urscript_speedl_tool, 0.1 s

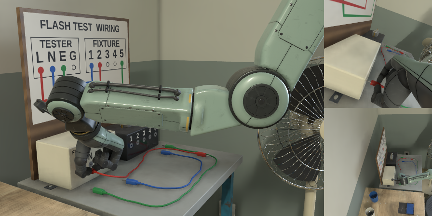R -173 316 744, -23 96 17, 58 0 82, 0, tips 23 42 129, 24 68 131, 8 54 76, -13 52 67. Base. Camera 1234, 0 20 98, 100 0 0

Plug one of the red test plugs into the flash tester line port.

speedl(in_tool([0.033, -0.008, 0.002, -0.05, -0.01, 0.16]), a=5)
rq_move(255)
set_thumb([0.000, 0.000, 0.000])
set_index([0.000, 0.000, 0.000])
set_middle([0.000, 0.000, 0.000])
set_ring([0.000, 0.000, 0.000])
set_base([0.000, 0.000, 0.00])
